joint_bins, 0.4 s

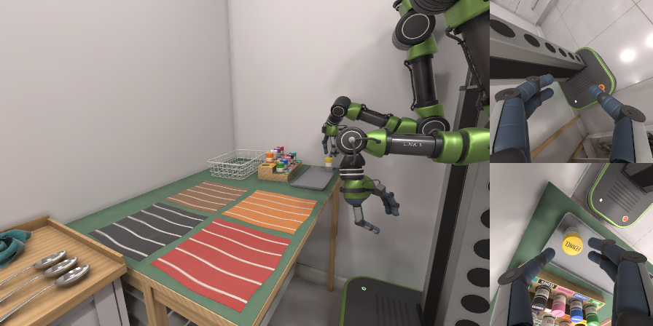R joints -1 -21 133 -32 -86 -131, 354 -273 882, 1 -1 -100, -60 80 -1, 49, tips 0 -34 145, 12 33 146, -12 33 147. L joints 7 -34 127 -15 -98 -150, 148 239 808, -60 -22 -77, 51 64 -58, 53, tips 0 35 146, 12 -34 146, -12 -34 146. Torso joints 632. Base. Camera 217 912 1127, 45 -86 -25, -89 -45 -4

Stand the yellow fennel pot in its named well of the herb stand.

129 124 116 127 142 136 101 128 128 128 128 128 128 128 128 128 128 128 128 128 128 128 107 128 128 128 128 128 128 128 128 128 128 128 128 128
